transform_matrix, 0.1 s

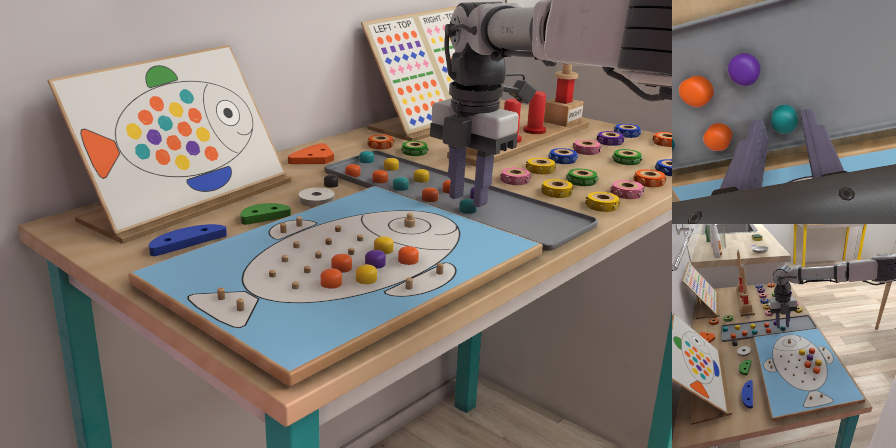R 931 37 800, 0 1 -100, -98 -21 -1, 31. Base. Camera 142 730 1200, 79 -48 -40, -52 -85 -1
matrix: 0.206 -0.979 0.004 0.931 -0.979 -0.206 0.008 0.037 -0.007 -0.006 -1.000 0.800; gripper: 0.031
base: 0.000 0.000 0.000

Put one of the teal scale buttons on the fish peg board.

matrix: 0.206 -0.979 0.002 0.931 -0.978 -0.206 0.008 0.037 -0.008 -0.004 -1.000 0.793
